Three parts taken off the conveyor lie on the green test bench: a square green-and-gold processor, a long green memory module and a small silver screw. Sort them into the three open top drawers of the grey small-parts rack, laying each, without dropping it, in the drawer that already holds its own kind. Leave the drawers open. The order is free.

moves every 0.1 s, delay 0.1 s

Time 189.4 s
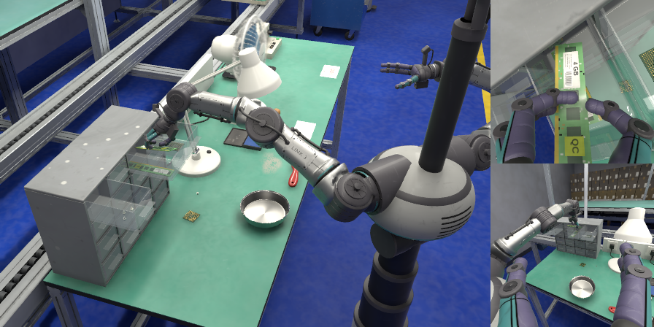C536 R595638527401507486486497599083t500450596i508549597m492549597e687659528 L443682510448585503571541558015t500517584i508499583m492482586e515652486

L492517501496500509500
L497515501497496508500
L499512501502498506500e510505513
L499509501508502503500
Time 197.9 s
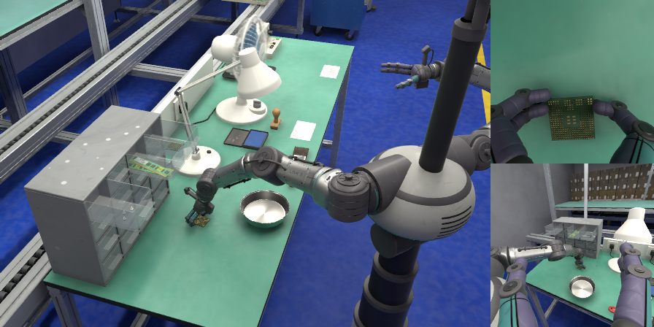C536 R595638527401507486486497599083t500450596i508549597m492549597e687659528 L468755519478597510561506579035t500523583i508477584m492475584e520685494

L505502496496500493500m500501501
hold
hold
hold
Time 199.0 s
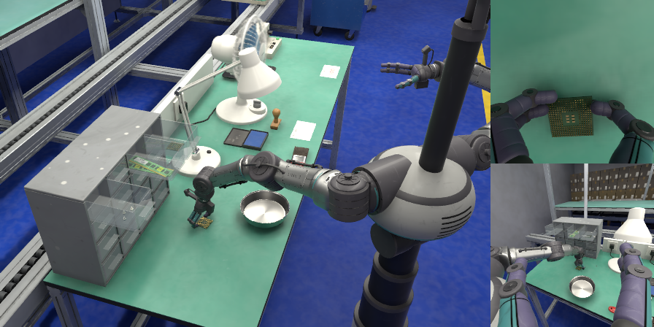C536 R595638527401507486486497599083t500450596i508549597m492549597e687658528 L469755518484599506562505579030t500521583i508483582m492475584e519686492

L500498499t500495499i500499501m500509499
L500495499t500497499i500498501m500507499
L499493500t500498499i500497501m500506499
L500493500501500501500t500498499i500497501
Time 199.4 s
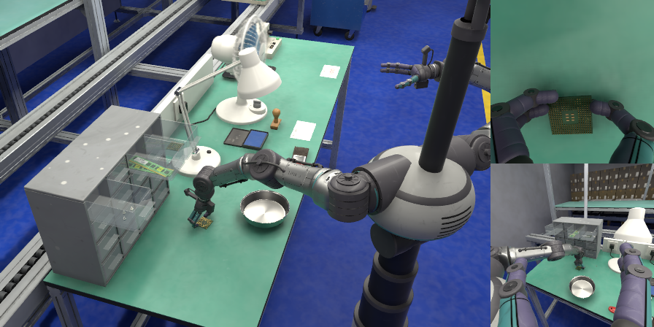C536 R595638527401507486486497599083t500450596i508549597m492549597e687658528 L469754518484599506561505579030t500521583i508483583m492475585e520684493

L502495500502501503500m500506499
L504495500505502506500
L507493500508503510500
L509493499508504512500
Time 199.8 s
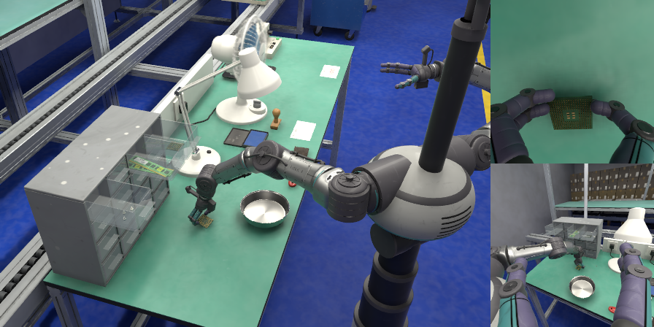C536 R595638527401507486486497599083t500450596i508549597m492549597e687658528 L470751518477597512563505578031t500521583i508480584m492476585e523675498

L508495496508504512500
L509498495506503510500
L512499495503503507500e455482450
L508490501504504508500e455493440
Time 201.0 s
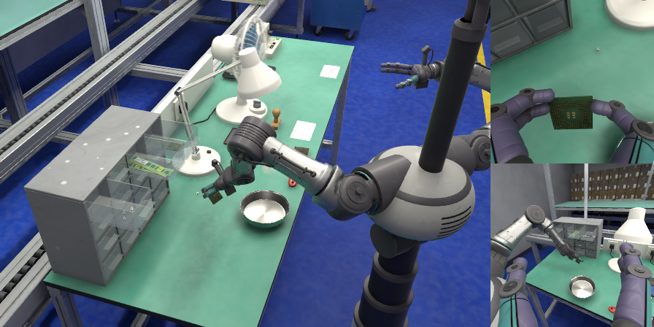C536 R595638527401507486486497599083t500450596i508549597m492549597e687659528 L479720520447574541573515567032t500521583i508480584m492476585e512641470

L501447503498503502500e541457510
L501448503498503501500e546464511
L500449503498504501500e551472515
L497449504498504502500e553482522
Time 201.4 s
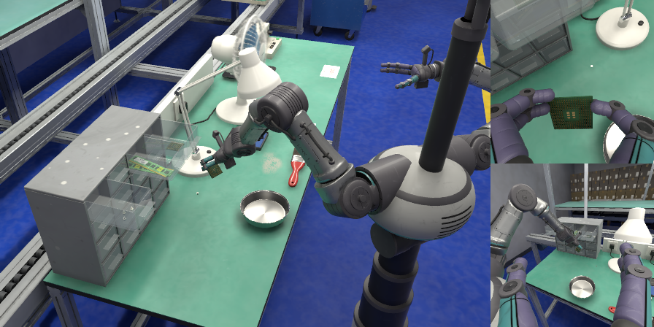C536 R595638527401507486486497599083t500450596i508549597m492549597e687659528 L479697521448574542576518562032t500521583i508480584m492476585e532624475

L494448506498504502500e546493523
L490453509497505501500e528502519
L483462512496506500500
L474475514495506500500
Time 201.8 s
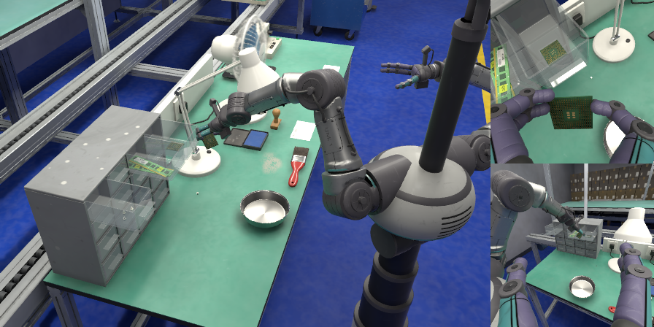C536 R595638527401507486486497599083t500450596i508549597m492549597e687659528 L476675524449575543580523556032t500521583i508480584m492476585e544624484

L466491516494506500500
L462503518494506500500
L463508517495505499500
L470507513496504499500
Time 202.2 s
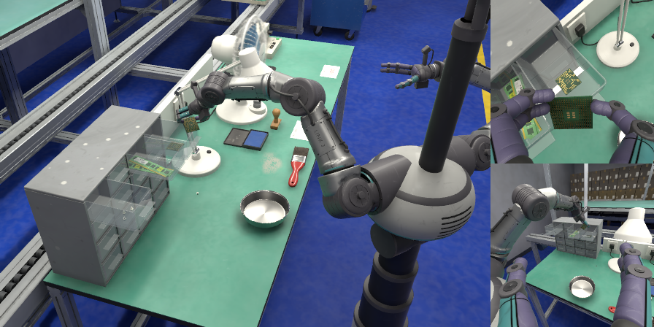C536 R595638527401507486486497599083t500450596i508549597m492549597e687659528 L461673531453579540585527546032t500521583i508480584m492476585e528638489

L480504509498503500500
L489502505499502501500
L496500502
hold
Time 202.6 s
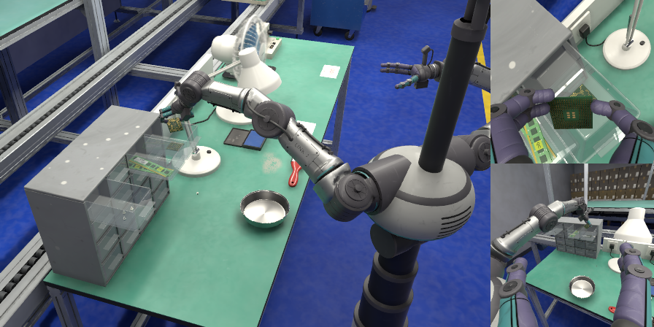C536 R595638527401507486486497599083t500450596i508549597m492549597e687659528 L453675534455581539586528542032t500521583i508480584m492476585e519648488

hold
hold
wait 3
L500499500
hold
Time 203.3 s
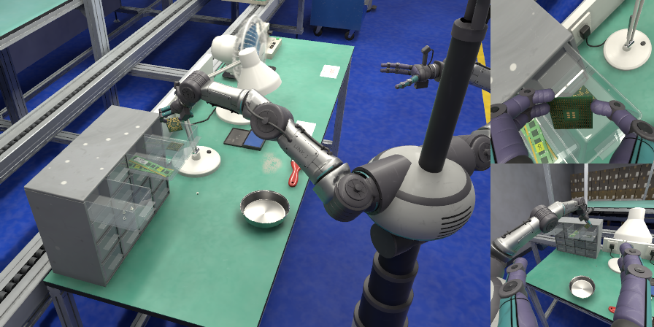C536 R595638527401507486486497599083t500450596i508549597m492549597e687659528 L453675535455580539586528542032t500521583i508480584m492476585e519648488

L500499500
hold
L500502500
L501507500499500499500
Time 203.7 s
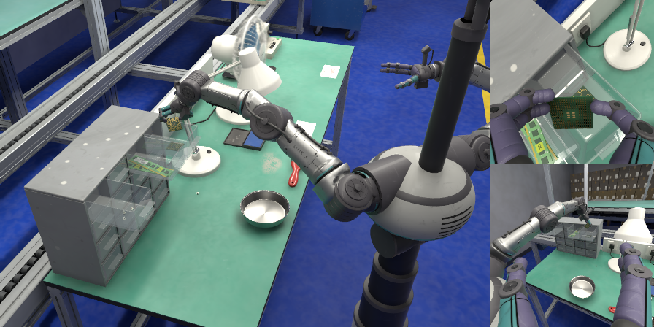C536 R595638527401507486486497599083t500450596i508549597m492549597e687659528 L453675535455580539586528542032t500521583i508480584m492476585e519648488

L501513500499500498500
L500518500499500498500
L500521500498499498500
L500520500498498498500
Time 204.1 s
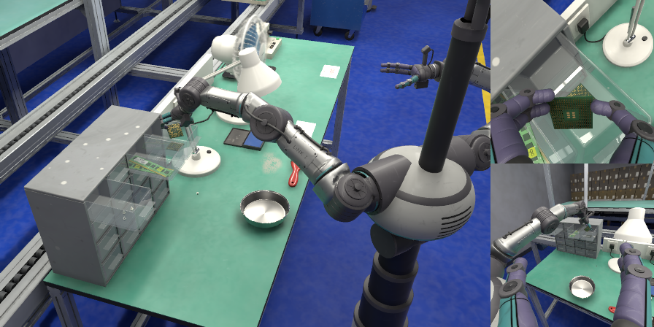C536 R595638527401507486486497599083t500450596i508549597m492549597e687659528 L453683535457582537587527542032t500521583i508480584m492476585e519650489

L500517500498498498500
L500514500498498498500
L501512500498498498500
L502509500
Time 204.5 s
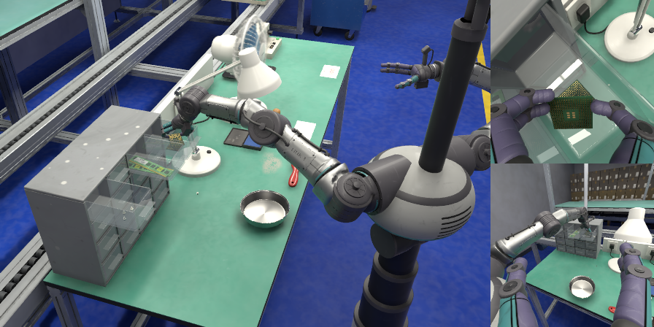C536 R595638527401507486486497599083t500450596i508549597m492549597e687659528 L453690535458585533586525544032t500521583i508480584m492476585e518654490

L502506501499500499500
L501502500
hold
hold
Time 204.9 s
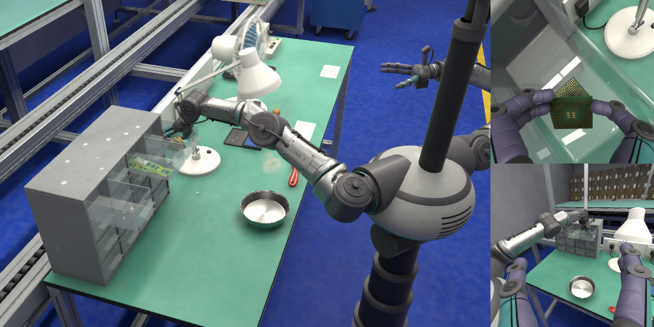C536 R595638527401507486486497599083t500450596i508549597m492549597e687659528 L454691535459585532586525544032t500521583i508480584m492476585e518655491

hold
Lt500498500m500503499
Lt500499500m500501500
Lt500501500m500499500
Li500499500
Lt500502500i500498500m500498500
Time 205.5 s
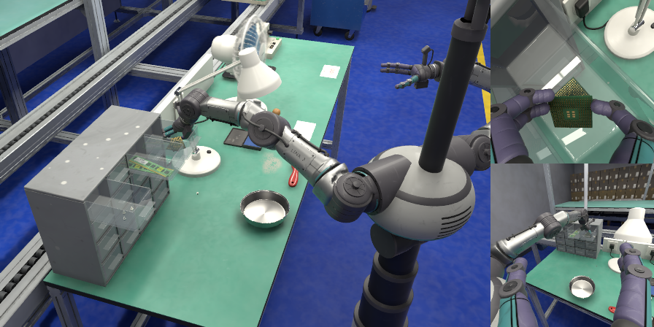C536 R595638527401507486486497599083t500450596i508549597m492549597e687659528 L454691535459585532586525544032t500522583i508480584m492476585e518655491

Lt500504500i500494500m500497500
Lt500507501i500492502m500495502
Lm500497501
Lt500505501i500496501m500499500
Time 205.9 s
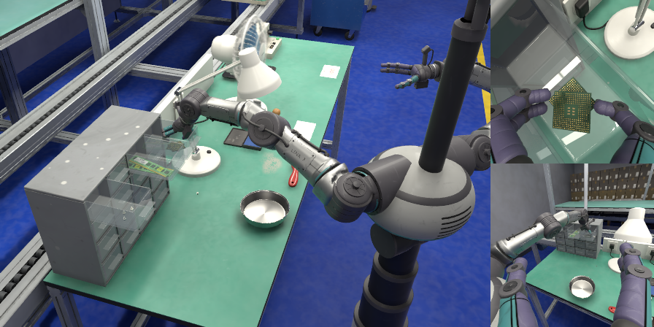C536 R595638527401507486486497599083t500450596i508549597m492549597e687659528 L454691535459585532586525544042t500526584i508474585m492472586e518655491

Lt500503500
Lt500503500
hold
L499497500500500501500
L497493500501500502500
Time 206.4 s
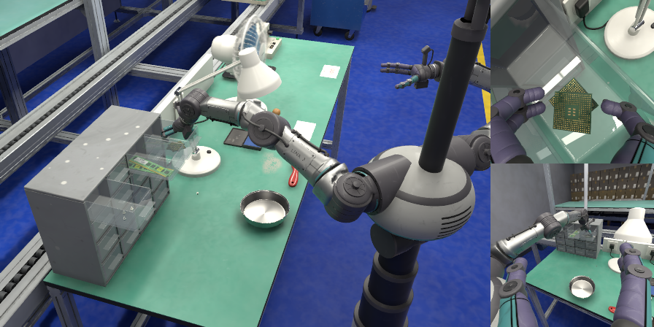C536 R595638527401507486486497599083t500450596i508549597m492549597e687659528 L454691535459585532586525544047t500531584i508472586m492472586e518655491

L497486499502501502500t500499500
L499478499503503503500
L500473500503503503500
L501472500503502503500t500499500
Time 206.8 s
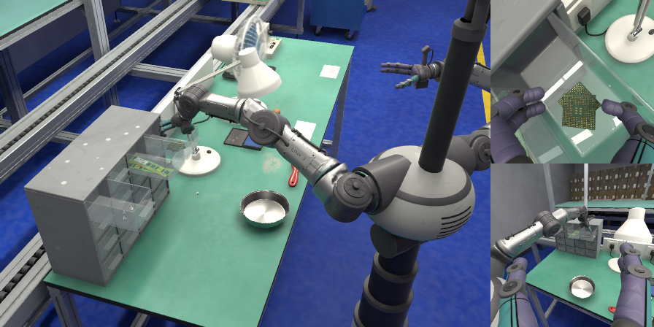C536 R595638527401507486486497599083t500450596i508549597m492549597e687659528 L453684535457583536587527542047t500530584i508472586m492472586e518651489

L505476500503501503500
L513484499503501504500
L522491497504501505500
L532498495505502505500
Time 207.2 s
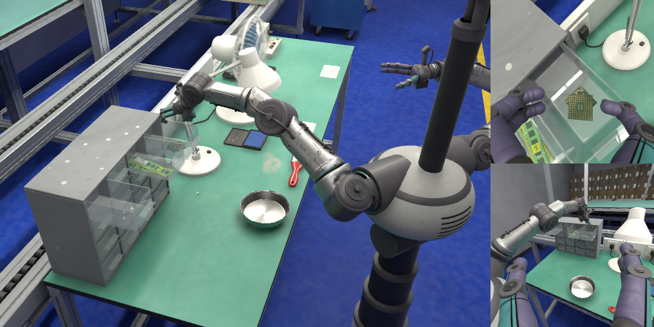C536 R595638527401507486486497599083t500450596i508549597m492549597e687659528 L457675535453578541586530542046t500530584i508472586m492472586e527639490

L539503494505502505500
L545509495502503502500e533470489
L548513499499504498500e528479490
L543514502497504496500
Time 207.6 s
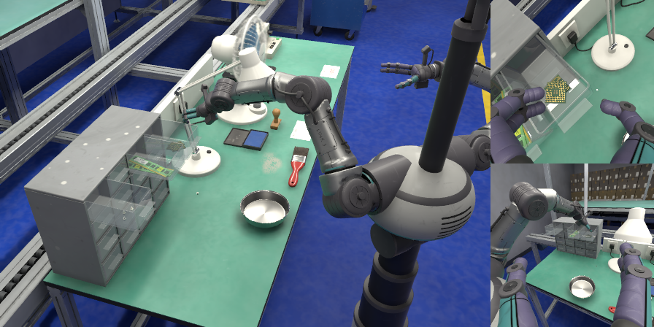C536 R595638527401507486486497599083t500450596i508549597m492549597e687659528 L475676533451573547586532540046t500530584i508472586m492472586e543626486

L535514503496503495500
L524510502497502496500
L514506501498502497500
L506503500
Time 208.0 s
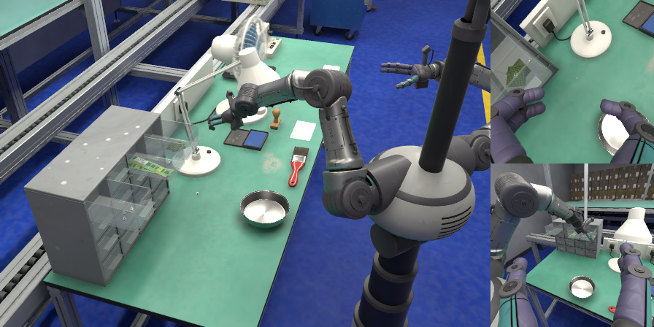C536 R595638527401507486486497599083t500450596i508549597m492549597e687659528 L488682534457578546589529535046t500530584i508472586m492472586e549625487

hold
hold
hold
R500501500 L500501500
R500506500e500506500 L500506500e498505498
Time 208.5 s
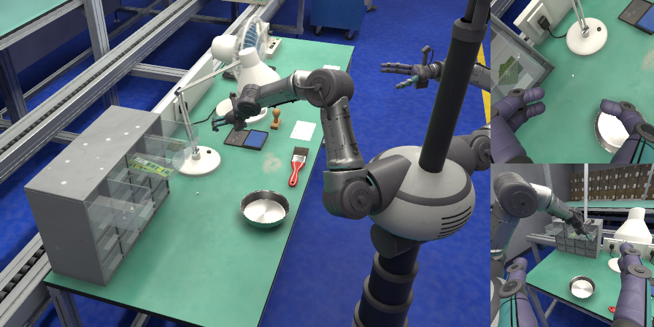C536 R595638527401507486486497599083t500450596i508549597m492549597e687659528 L489682534458579546590528534046t500530584i508472586m492472586e549625487

R500512499e500512500 L500512500e498511498
R500517499e500517500 L500517500e499517499
R500522500e500521500 L500522500e499520500
R500525500e501523500 L500525499e498521500
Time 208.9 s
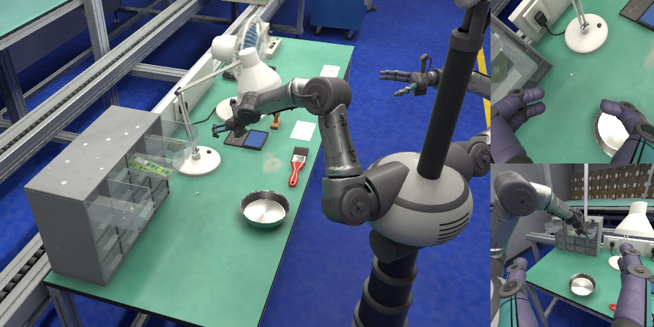C536 R595646527401507486486497599083t500450596i508549597m492549597e687666528 L489690535458579546590528534046t500530584i508472586m492472586e548632486

R500522500e501521500 L500522499e499520500
R500519500e500519500 L500519500e500520500
R500519500e500520500 L500519500e500520500
R500520500e500520500 L500520500e500520500
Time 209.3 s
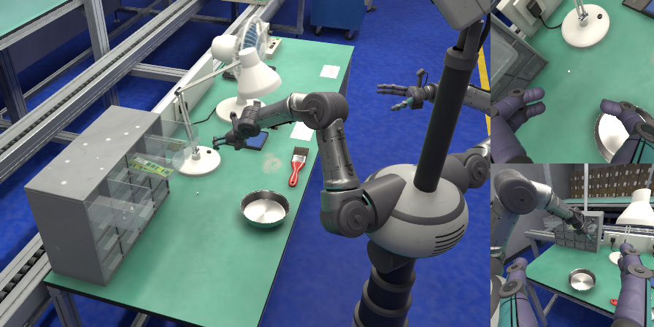C536 R595656527401507486486497599083t500450596i508549597m492549597e688675528 L489700535458579546590528534046t500530584i508472586m492472586e548641486

R500520500e500520500 L500520500e500520500
R500520499e500520500 L500520500e500520500
R500519500e500520500 L500519500e501520500
R500520500e500520500 L500520500e500520500
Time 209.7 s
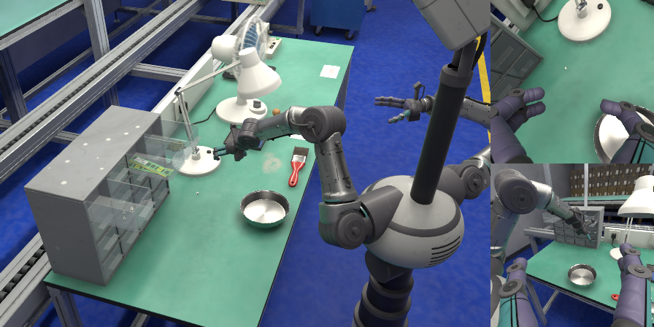C536 R595665527401507486486497599083t500450596i508549597m492549597e688684528 L489709535458579546590528534046t500530584i508472586m492472586e548650486

R500520500e500520500 L500520500e500520500
R500519500e500520500 L500520499e500520500
R500519500e500520500 L500519499e501520500
R500520499e500520500 L500519500e501520500
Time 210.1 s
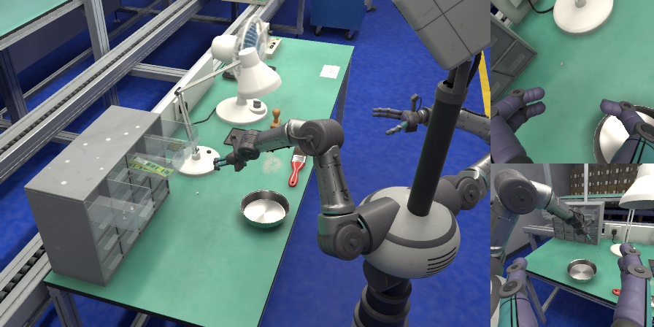C536 R595674527401507486486497599083t500450596i508549597m492549597e688693528 L489718534458579546590528534046t500530584i508472586m492472586e548659486

R500519499e500520500 L500519500e500520500
R500515500e499518500 L500516500e502519499
R500510500e499514501 L500510500e503516499
L500504500e502508500
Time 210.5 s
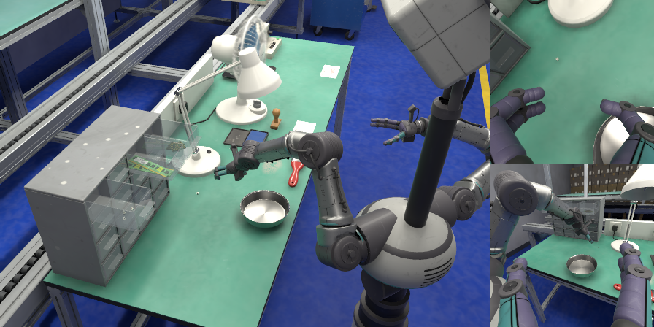C536 R595681527401507486486497599083t500450596i508549597m492549597e687701528 L489725535458579546590528534046t500530584i508472586m492472586e548667486

R500501500
hold
hold
hold
L497503501t500495500i500503499m500502499
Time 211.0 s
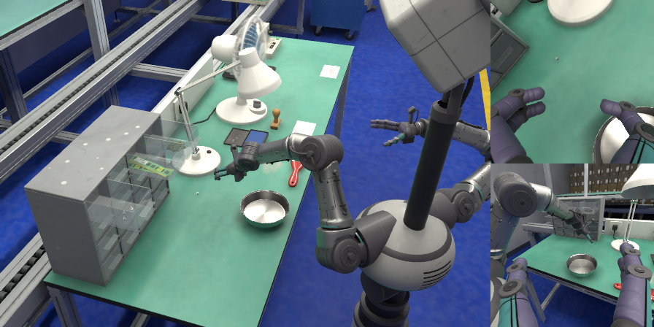C536 R595681527401507486486497599083t500450596i508549597m492549597e687701528 L489725535458579546590528534046t500530584i508472586m492472586e548667486

L494506504t500492500i500506499m500506499
L488511507499501499500t500489499i500509499m500509499
L482516511498501499500t500489500i500511500m500511500
L477522514497501499500i500511500m500511500
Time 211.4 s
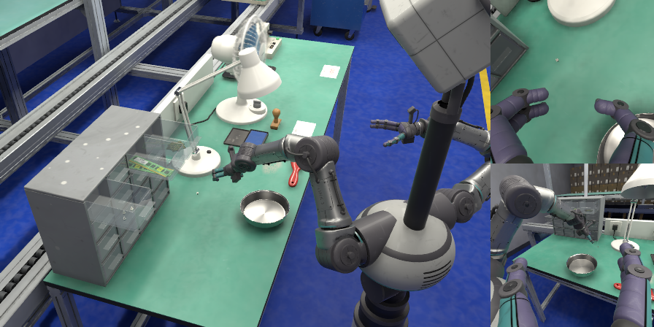C536 R595681527401507486486497599083t500450596i508549597m492549597e687701528 L485729537459579545590527533032t500521584i508478585m492478585e543672490

L473526517497501498500t500495500i500505500m500505500
L471527518497501498500t500496500i500504500m500505500
L471526518497501498500t500505499i500502499m500502499
L475522516498501499500t500505500i500501500m500502500
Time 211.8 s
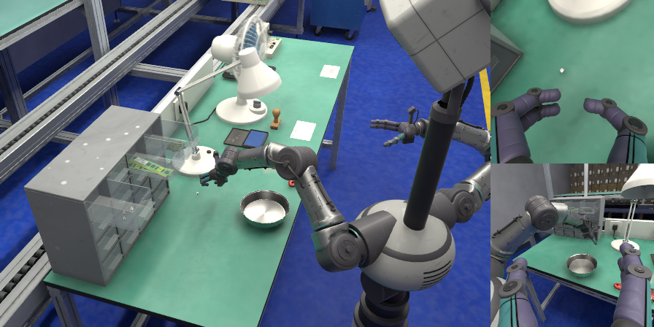C536 R595681527401507486486497599083t500450596i508549597m492549597e687701528 L473740544462583542592526530017t500514584i508486585m492486585e531689497

L480518512498501499500t500501500i500501500
L486512509t500498500
L492507506t500494498i500503499m500503499
Lt500497500i500501500m500501500
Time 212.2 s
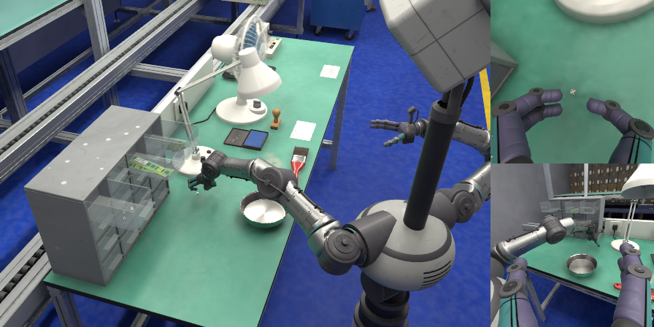C536 R595681527401507486486497599083t500450596i508549597m492549597e687701528 L465747549464585540592526529018t500517584i508487585m492487585e523704497

L499500501t500498499m500501499
Lt500499500m500499500
Lt500499500
hold
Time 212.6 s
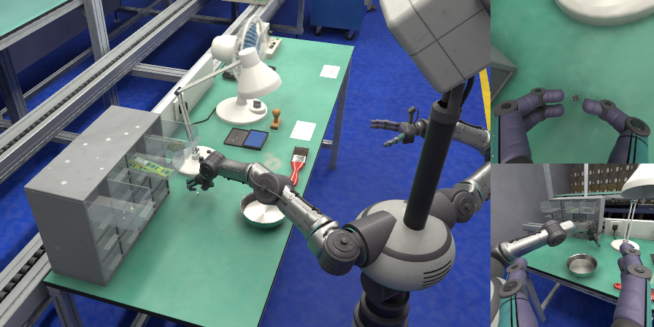C536 R595681527401507486486497599083t500450596i508549597m492549597e687701528 L465748549464584540592526529014t500514584i508488585m492488584e522705496

L500503501
L499507502
L499508502
L499508501499501500500
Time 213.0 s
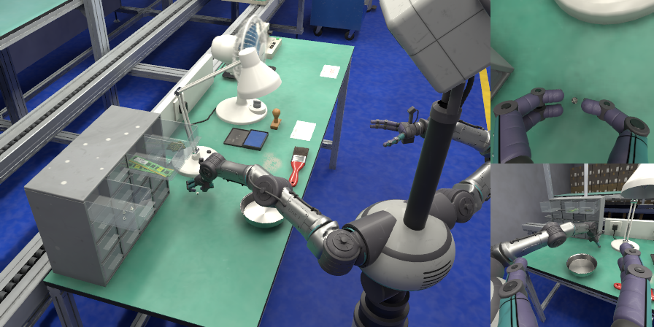C536 R595681527401507486486497599083t500450596i508549597m492549597e687701528 L465750550464584540592526529014t500513584i508488585m492488584e521708496

L500506500
L500505500500500500500
hold
hold
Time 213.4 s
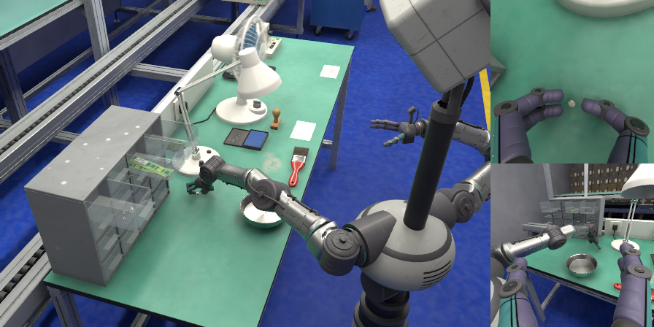C536 R595681527401507486486497599083t500450596i508549597m492549597e687701528 L465753550464585540592526528014t500513584i508488585m492488584e521710496

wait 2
Lt500498500i500501500m500501500
L500500499t500495500i500505500m500505500
hold
Lt500496500i500505500m500505500
Lt500497500i500505500m500505500
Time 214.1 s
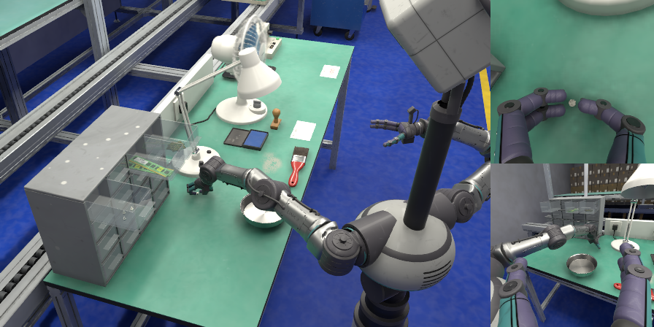C536 R595681527401507486486497599083t500450596i508549597m492549597e687701528 L465753550464585540592526528006t500509584i508491585m492491584e521710496

Lt500497500i500505500m500505500
Lt500497500i500505500m500505500
Lt500496500i500504500m500504500
Lt500499499i500502499m500502499
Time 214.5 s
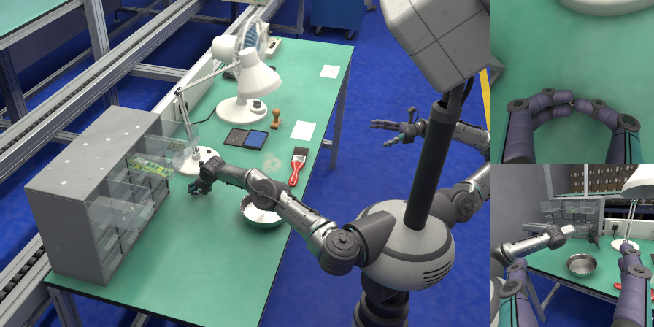C536 R595681527401507486486497599083t500450596i508549597m492549597e687701528 L465753550464585540592526528000t500506584i508497585m492496585e521710496

Lt500498499i500502499m500502499
Li500502499
hold
hold
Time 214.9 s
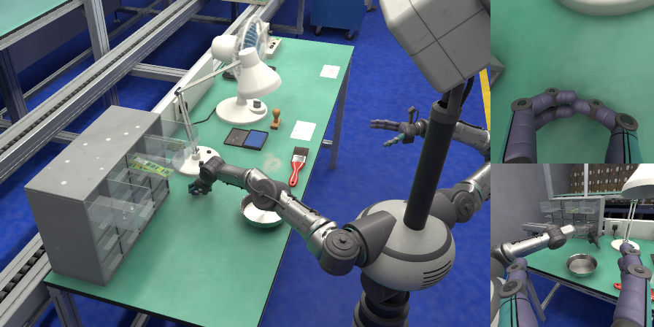C536 R595681527401507486486497599083t500450596i508549597m492549597e687701528 L465753550464585540592526528000t500505583i508498584m492498584e521710496

L500497500
L500495500
L500493500
L500492499
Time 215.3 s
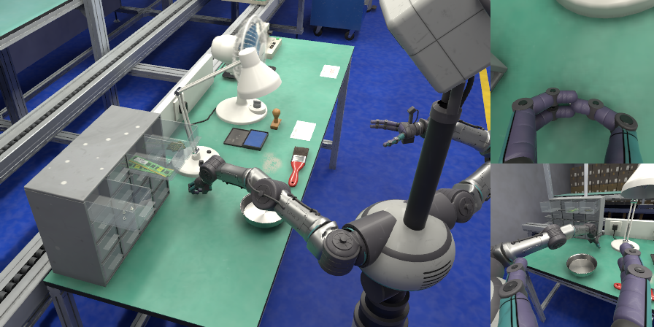C536 R595681527401507486486497599083t500450596i508549597m492549597e687701528 L465751550464585540592526528000t500505584i508499584m492498584e521709496

L503493496
L507494493
L509495491
L509496491
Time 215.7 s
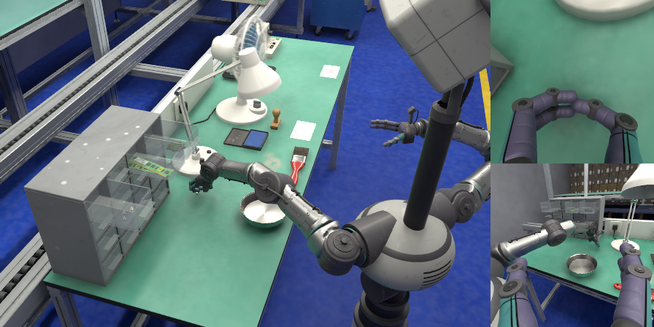C536 R595681527401507486486497599083t500450596i508549597m492549597e687701528 L466748548464585540592526528000t500505584i508499584m492498584e525700497

L506497494
L502499498
hold
hold
